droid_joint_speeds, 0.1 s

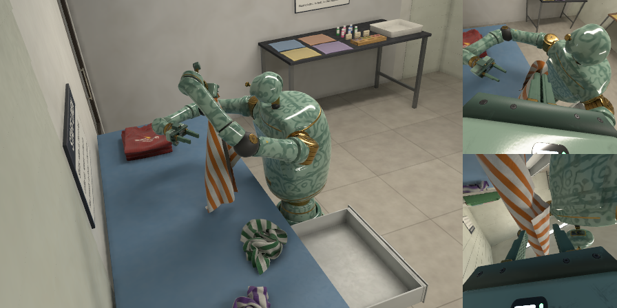R joints 94 46 -82 77 -50 117 -128, 468 -152 1086, -59 80 -9, -80 -59 0, 51. L joints 126 19 -55 63 -78 133 -91, 396 48 1365, -50 -66 -56, -80 60 1, 2. Torso joints 249. Base. Camera 749 1518 1986, -23 -83 -51, -94 32 -9

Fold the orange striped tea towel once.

[0.03, -0.27, -0.04, -0.16, -0.23, 0.39, -0.25, 0.54, 0.06, -0.18, -0.10, -0.13, -0.01, 0.33, -0.47, 0.99, 0.000, 0.000, 0.000, 0.00]
